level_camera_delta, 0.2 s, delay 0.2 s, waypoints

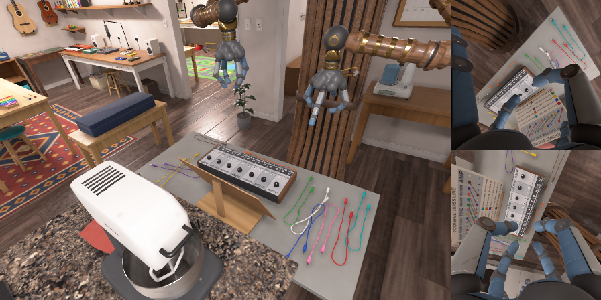R -3 378 1018, 0 100 0, 89 0 45, 52, tips 0 -36 179, 36 0 179, 0 36 179, -35 0 179. L 371 485 889, 1 100 0, 81 0 -59, 44, tips 0 32 163, 144 0 160, 0 -32 163, -146 0 158. Base. Camera 879, -5 59 80, 100 9 0

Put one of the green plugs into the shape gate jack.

R499515499500501499499t500500500i500500500m500500500r500500500 L500515499501499500499t500501500i503500497m500500500r499500500 B500500500
